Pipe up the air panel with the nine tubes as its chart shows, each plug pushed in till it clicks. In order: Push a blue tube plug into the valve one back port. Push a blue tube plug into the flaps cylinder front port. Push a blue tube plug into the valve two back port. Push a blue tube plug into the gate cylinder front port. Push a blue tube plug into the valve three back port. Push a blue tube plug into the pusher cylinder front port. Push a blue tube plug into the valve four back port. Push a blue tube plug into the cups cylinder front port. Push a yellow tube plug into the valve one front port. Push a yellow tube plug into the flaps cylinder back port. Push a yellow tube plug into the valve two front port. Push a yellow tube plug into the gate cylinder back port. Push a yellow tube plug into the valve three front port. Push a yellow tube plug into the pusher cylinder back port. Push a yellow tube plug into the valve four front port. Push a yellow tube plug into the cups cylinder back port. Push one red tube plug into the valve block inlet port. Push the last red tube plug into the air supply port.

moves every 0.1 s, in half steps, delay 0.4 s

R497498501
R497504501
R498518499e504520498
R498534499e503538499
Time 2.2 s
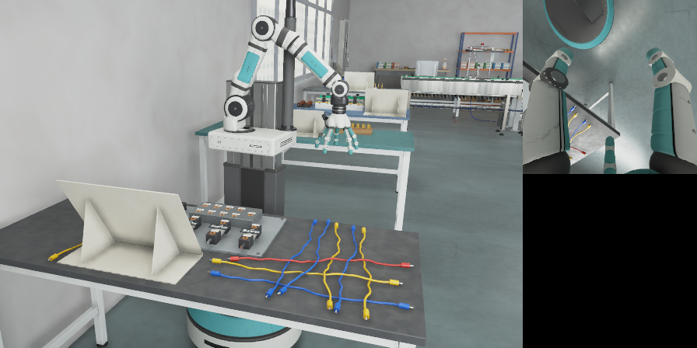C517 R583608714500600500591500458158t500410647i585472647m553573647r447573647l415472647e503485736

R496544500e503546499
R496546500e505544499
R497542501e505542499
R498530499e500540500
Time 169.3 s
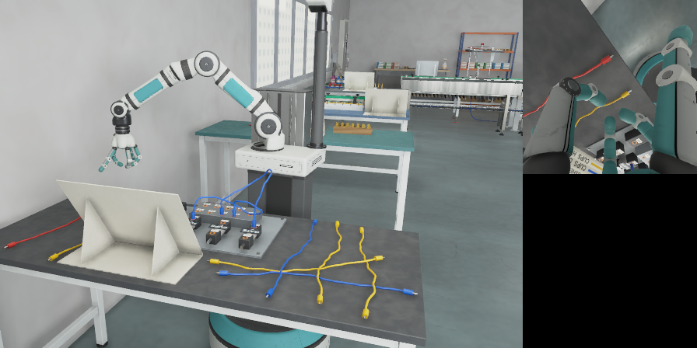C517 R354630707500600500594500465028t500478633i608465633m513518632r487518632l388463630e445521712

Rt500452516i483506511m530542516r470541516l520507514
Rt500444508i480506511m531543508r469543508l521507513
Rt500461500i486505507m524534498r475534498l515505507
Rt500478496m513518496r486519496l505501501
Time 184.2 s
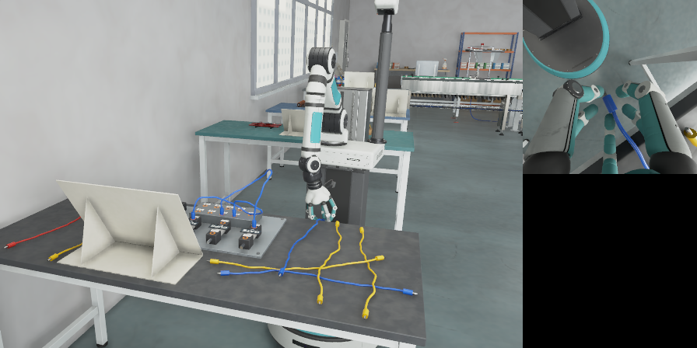C517 R566675672526596503472511405041t500472647i527491646m517523647r483523646l473492646e559516692

Rt500505500i495502500m497496500r503496500l505501500
Rt500505500i495502500m497495500r503496500l505502500
Rt500505500i495502500m497495500r503496500l505502500
Rt500505500i495502500m499499500r503496500l505502500
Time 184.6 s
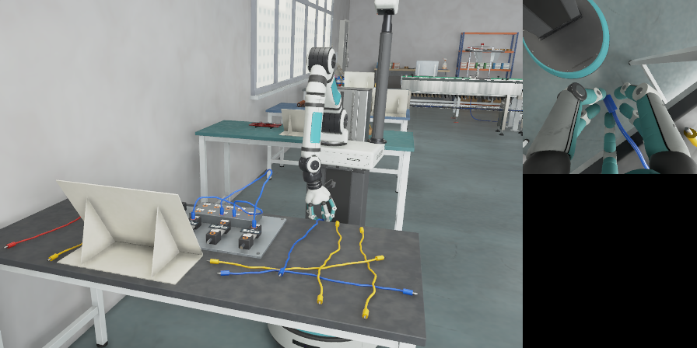C517 R566675672526596503472511405029t500478647i522493647m513519647r486519647l478493647e559516692

Rt500500499i495502500r500500499l505502500
Ri495502500l505502500
Rt500498500i495502500m499500499l505502500
Rt500501500i498500499m498497498r502499499l502500499
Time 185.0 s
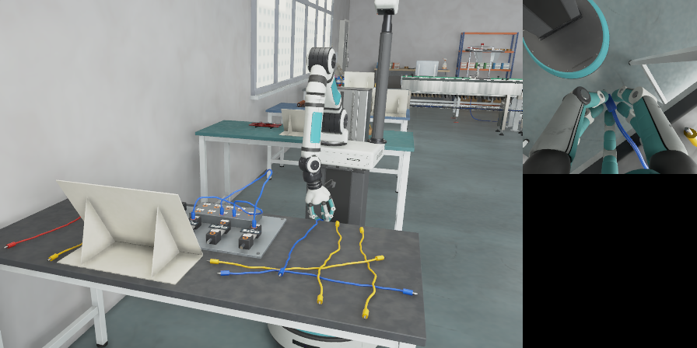C517 R566675672526596503472511405020t500484647i516495647m511515648r489515647l484495647e559516692

Rt500510496i486504491m490487492r510488493l514504491
Rt500519489i474508480m483477482r517478483l526508480
Rt500522485i467511472m479472474r521472475l533511472
Rr520474476l532511472
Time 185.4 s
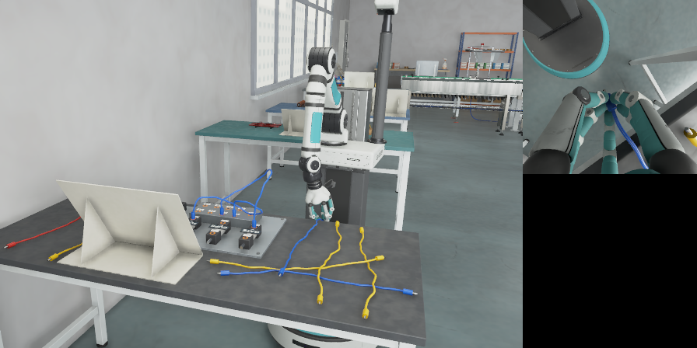C517 R566675672526596503472511405021t500483647i513496648m511516648r488515647l487496648e559516692

Rt500518487
Rm479476476r520476476
hold
hold
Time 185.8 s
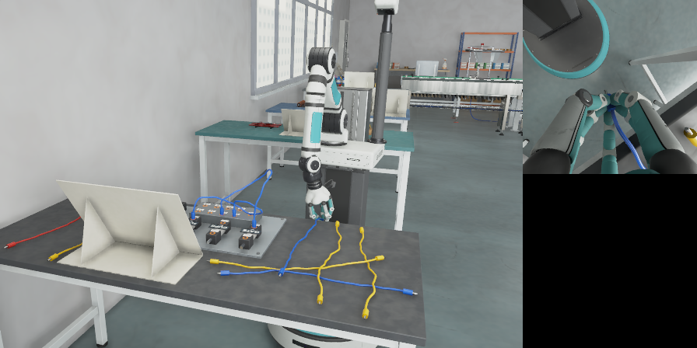C517 R566675672526596503472511405012t500489644i511496646m510511645r490511645l489496646e559516692

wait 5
Rt500517488i468511472m478476476r521476476
hold
hold
R499466502
R499430502
R498400499499500502500
R496382491
R488380472500502504500m478477476r522477476
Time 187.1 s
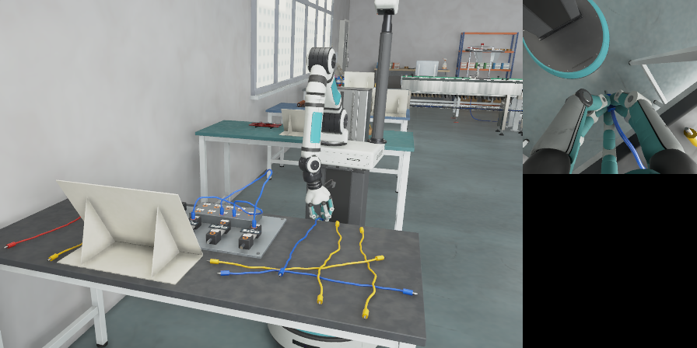C517 R566674672527596504472511405011t500489644i511496646m510511645r490511645l489496646e560514694

R481388454499504509500
R476394435500504512500
R471396423501504514500
R467398418500504516500
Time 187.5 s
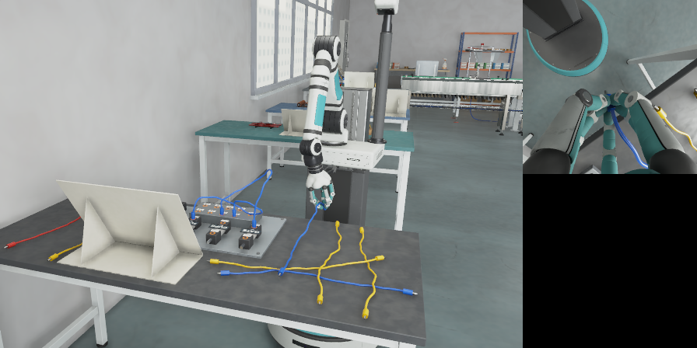C517 R565652670525597503472510405011t500489644i511496646m510511645r490511645l489496646e570500716

R467398418498504515500
R467396418499504513500t500516489m477477476r522477476
R468396419499504513500
R468398419498504511500
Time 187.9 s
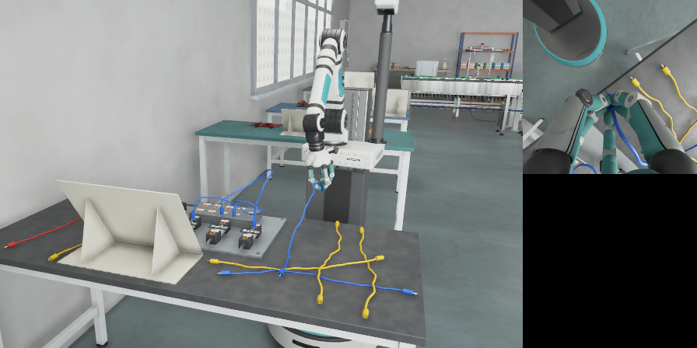C517 R560631658517599502469507405011t500489644i511496646m510511645r490512645l489496646e574497724

R468398419498504508500
R467398421499502506500
R467398421499502506500
R467396421495500504500m476477475r523477475
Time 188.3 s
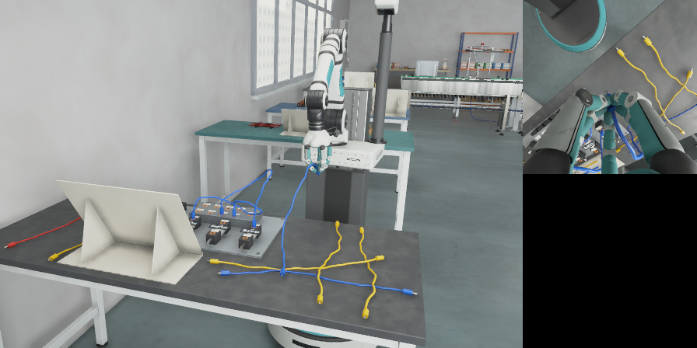C517 R552606637505600501465502406011t500489644i511496646m510511645r490512645l489496646e575498723

R468396424491500504500
R467396425481500505500
R467396425473500507500
R467396425469500510500
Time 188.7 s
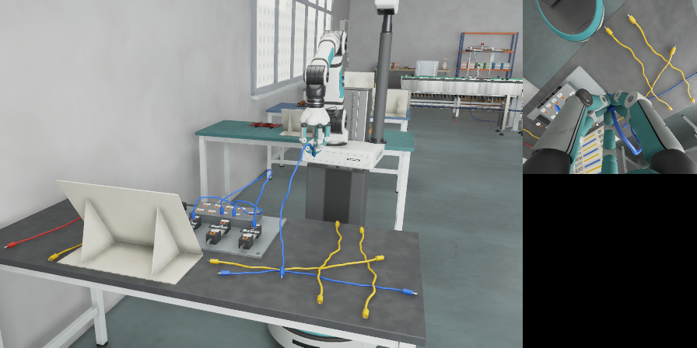C517 R545583619500600500463500407011t500489644i511496646m510511645r490512645l489496646e573501713

R471398430469498510500
R481394454472494509500
R493400492476488509500t500519486i469511473m480474475r520475476l531510473
R519434559492480507500
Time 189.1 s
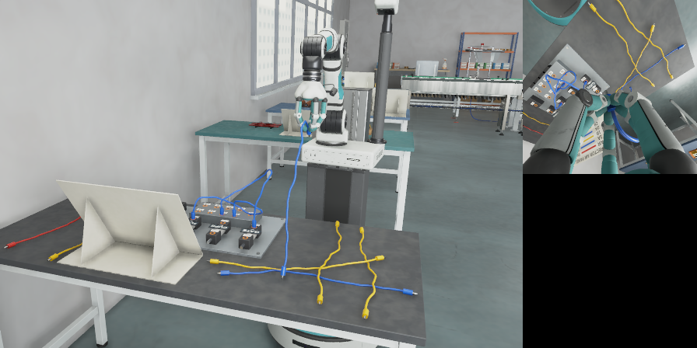C517 R538563603496599488463487408011t500489644i511496646m510511645r490512645l489496646e571503708

R540478618505474503500
R551498643511472502500
R553504644511474502500
R552508641508474502500
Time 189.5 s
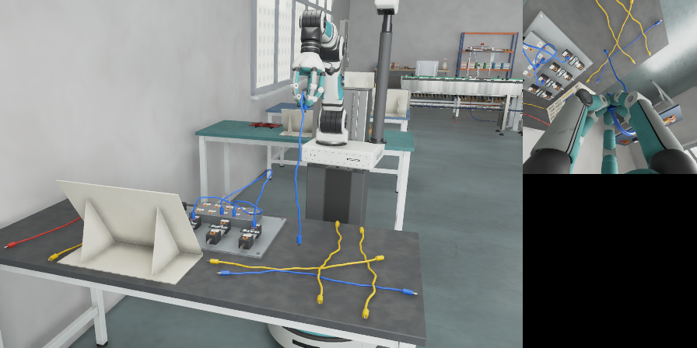C517 R535539594491594468471466410011t500489644i511496646m510511645r490511645l489496646e572501712

R550508640506472501500
R538506606503472502500
R521506556501472503500
R510508519502472501500
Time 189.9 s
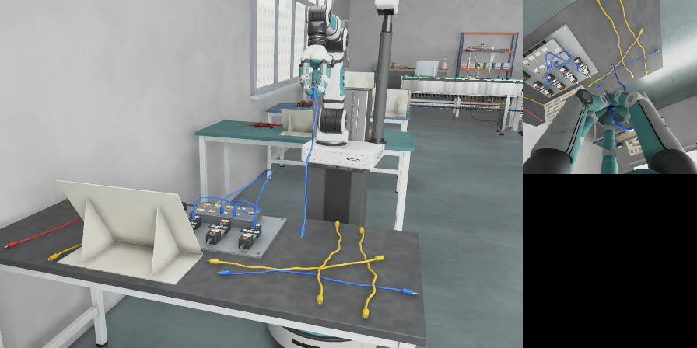C517 R546539624495596472490471405011t500490644i511496646m510511645r490511645l489496646e581495741

R504508505503472502500
R502506501501472503500
R500506500498474503500
R497504501498478503500
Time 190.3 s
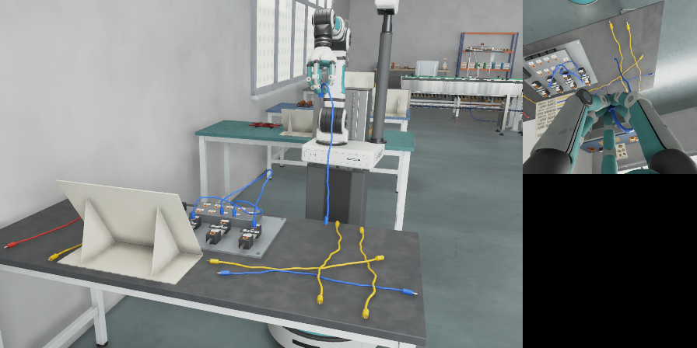C517 R554540642498596472512472405011t500490644i511496646m510511645r490511645l489496646e586495755

R496502502499484502500
hold
R497500501500498500500
hold
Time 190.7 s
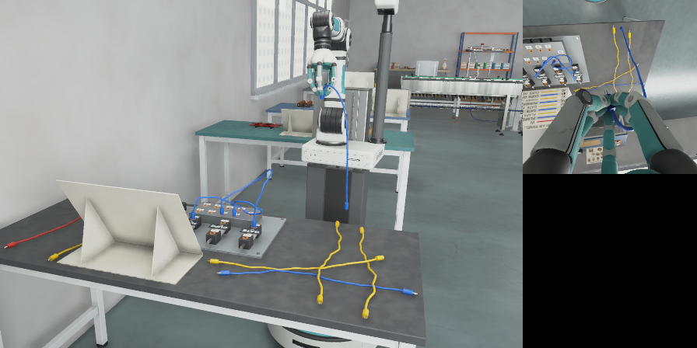C517 R554542642502596472532473409011t500490644i511496646m510511645r490511645l489496646e586495755

hold
hold
hold
hold
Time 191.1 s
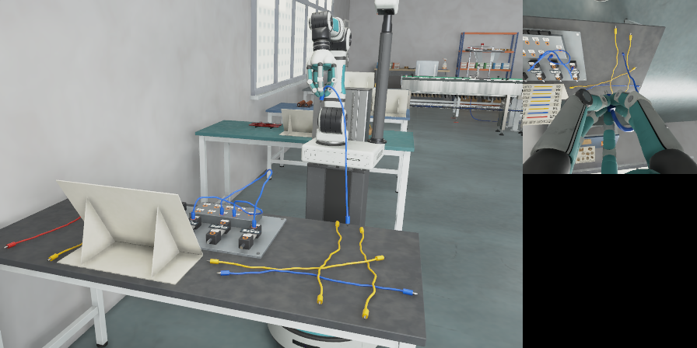C517 R554542642502596472537473411011t500490644i511496646m510511645r490511645l489496646e586495755

hold
hold
hold
hold
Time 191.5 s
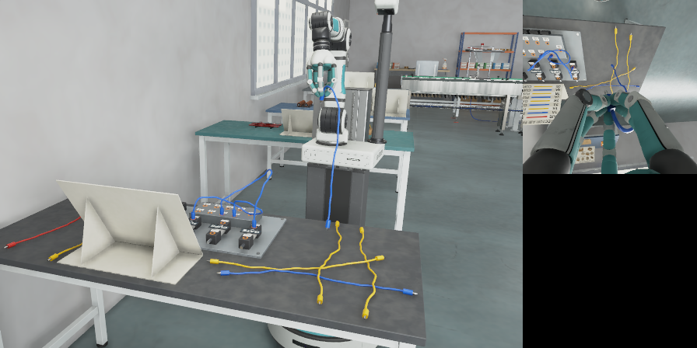C517 R554542642502596472537473411011t500490644i511496646m510511645r490511645l489496646e586495755

hold
hold
hold
hold
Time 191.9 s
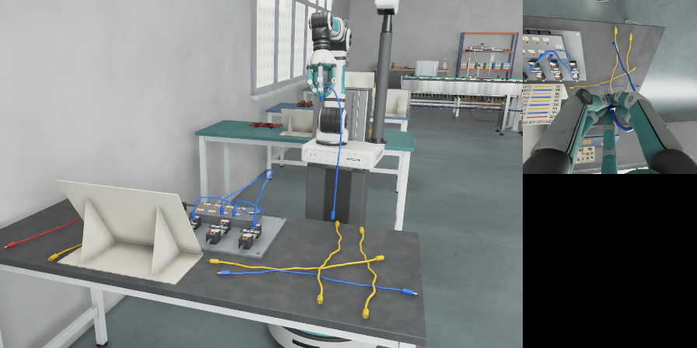C517 R554542642502596472537473411011t500490644i511496646m510511645r490511645l489496646e586495755

hold
hold
hold
hold
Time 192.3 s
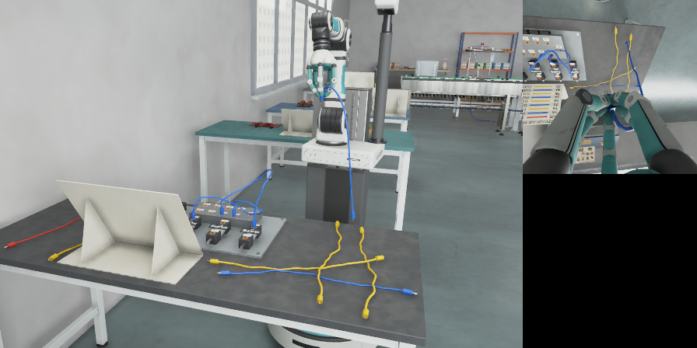C517 R554542642502596472537473411011t500490644i511496646m510511645r490511645l489496646e586495755

B498496500
B494489500
B489480500
B484471500
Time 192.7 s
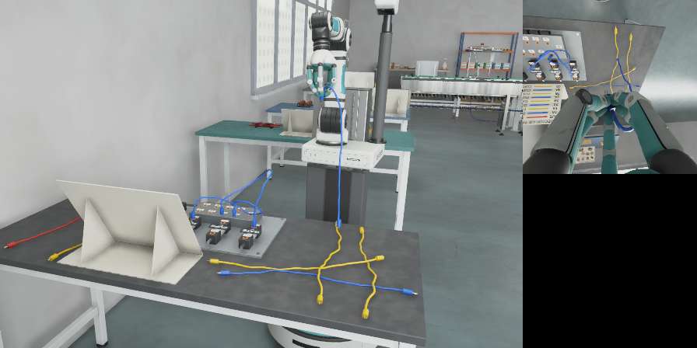C517 R554542642502596472537473411011t500490644i511496646m510511645r490511645l489496646e586495755

B480464500
B477459500
B475454501
B473451501
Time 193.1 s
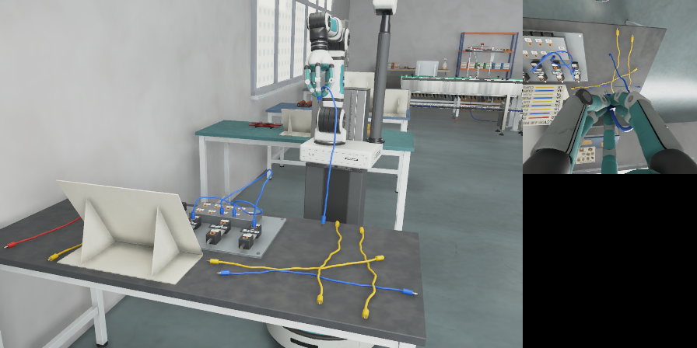C517 R550542647502596472537473411011t500490644i511496646m510511645r490511645l489496646e580495763

B472449500
B471449500
B472450500
B474453500
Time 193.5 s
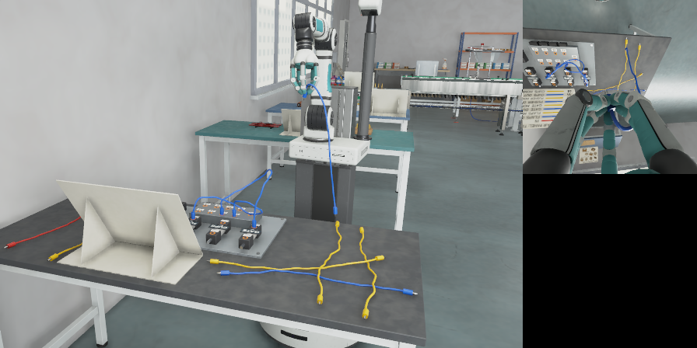C517 R537542665502596472537473411011t500490644i511496646m510511645r490511645l489496646e567495781

B476457500
B479463500
B483469500
B488477501
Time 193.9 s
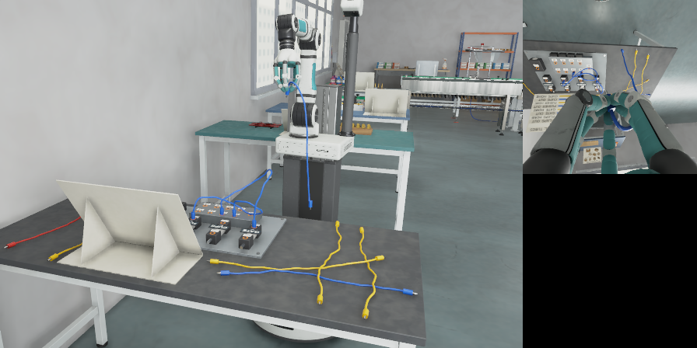C517 R522542686503596472537473411011t500490644i511496646m510511645r490511645l489496646e552495801

B492485501
R502500497
hold
hold
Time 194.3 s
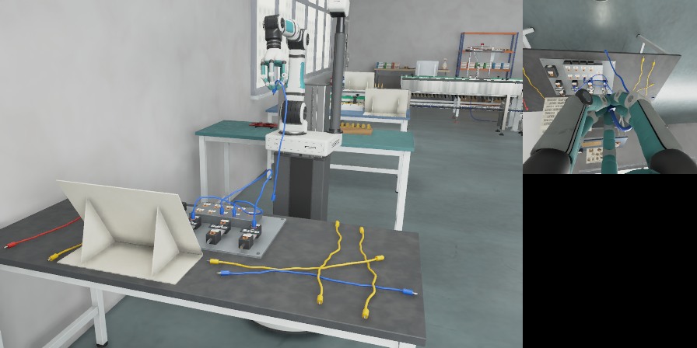C517 R512542701503596472537473411011t500490644i511496646m510511645r490511645l489496646e543495814

hold
hold
hold
hold
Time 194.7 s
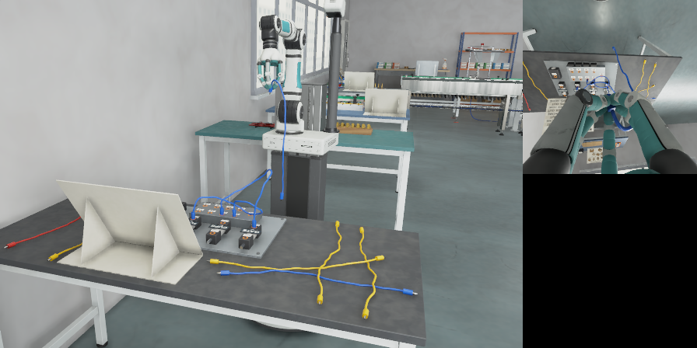C517 R510542703503596472537473411011t500490644i511496646m510511645r490511645l489496646e542495816

hold
hold
R484522519498478492500
R470548536496456484500
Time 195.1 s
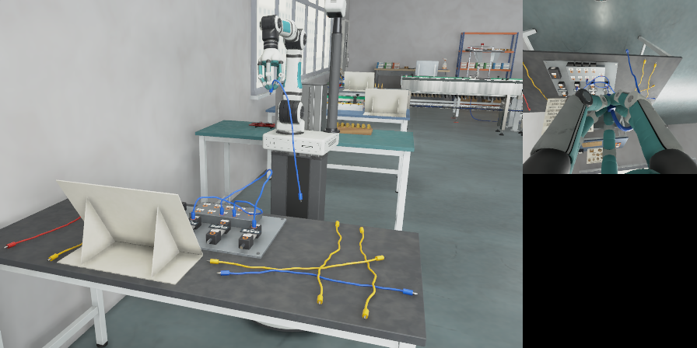C517 R511542702503596472537473411011t500490644i511496646m510511645r490511645l489496646e542495815

R460568544492448482500
R457580549487446483500
R454594547485448482500
R443614538487452483500
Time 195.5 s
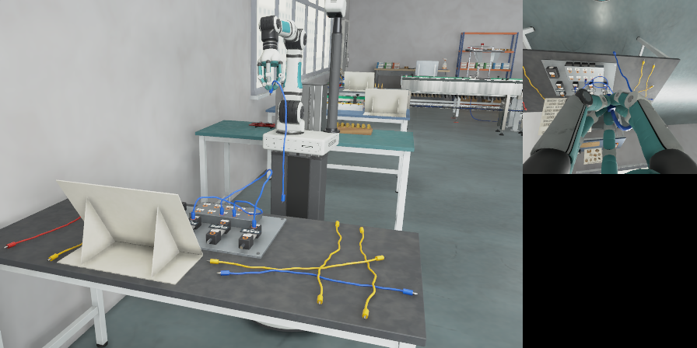C517 R509546705510595472546470416011t500490644i511496646m510511645r490511645l489496646e543495815

R434630522490460485500
R431638504493478492500
R432638493497492498500
R434636487
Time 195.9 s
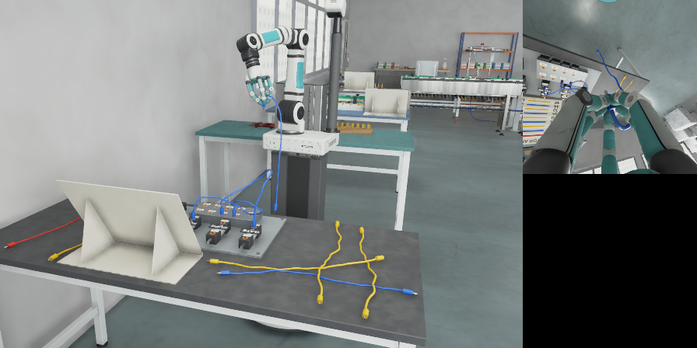C517 R502562714531590471567457439011t500490644i511496646m510511645r490511645l489496646e543495812

R433636484
R434636482
R435630476499500502500
R437618457
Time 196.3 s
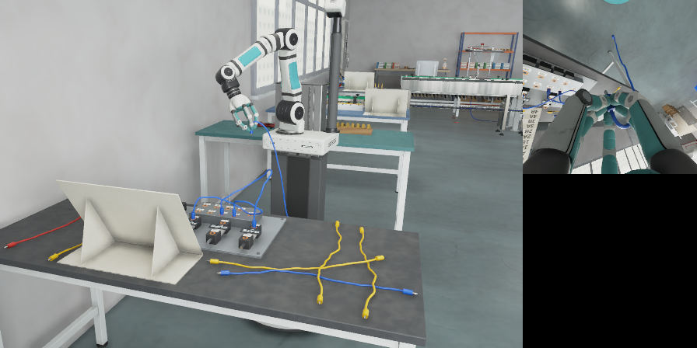C517 R487591715544586473573448455011t500490644i511496646m510511645r490511645l489496646e528496795

R445598436
R456568412
R467540398
R475522393
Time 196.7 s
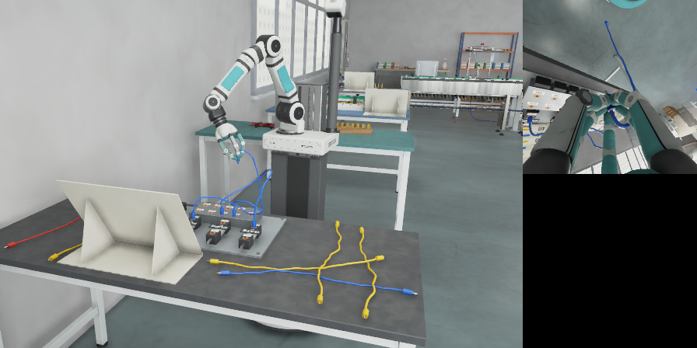C517 R471625710545585474573448456011t500490644i511496646m510511645r490511645l489496646e501509775

R477514392
R478512390
R479510393
R480508400
